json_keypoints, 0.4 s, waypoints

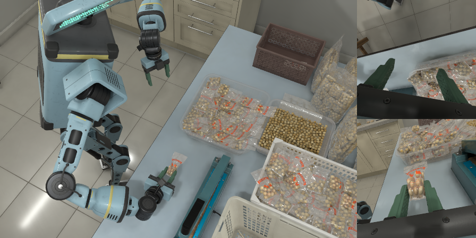R 255 -483 880, 66 68 -33, 72 -70 -1, 28. L 321 -96 1010, 6 -21 -98, 96 27 0, 80. Camera 112 -1061 2179, 16 53 -84, 95 -30 0
{"right": {"points": [175.9, -564.8, 919.8, 237.2, -466.3, 880.6, 272.0, -500.0, 880.2]}, "left": {"points": [314.2, -71.0, 1127.4, 368.9, -83.1, 1010.1, 272.9, -109.8, 1010.4]}}

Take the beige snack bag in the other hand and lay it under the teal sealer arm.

{"right": {"points": [138.1, -613.9, 916.6, 237.0, -554.1, 876.5, 252.8, -599.3, 876.3]}, "left": {"points": [314.2, -71.7, 1127.4, 368.9, -83.6, 1010.1, 272.8, -110.3, 1010.4]}}
